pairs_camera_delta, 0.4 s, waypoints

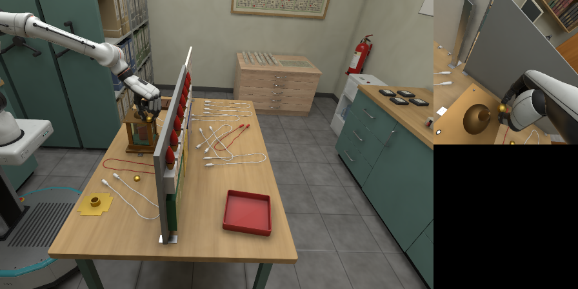R -304 -125 1128, -8 87 49, 100 6 6, 9, tips 18 44 177, 25 86 178, 8 62 100, -14 57 89, -30 58 80. Base. Camera 753, 6 -82 -57

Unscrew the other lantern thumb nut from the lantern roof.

position x=+0 y=+0 z=+0 rotation rx=-0.1 ry=-0.2 rz=+0.0 grip=-9 thumb thumb_x=-7 thumb_y=+18 thumb_z=-2 index index_x=+8 index_y=-16 index_z=-3 middle middle_x=+0 middle_y=+0 middle_z=-1 little little_x=+0 little_y=+0 little_z=+0 | base forward=+0 left=+0 turn_left=+0.0
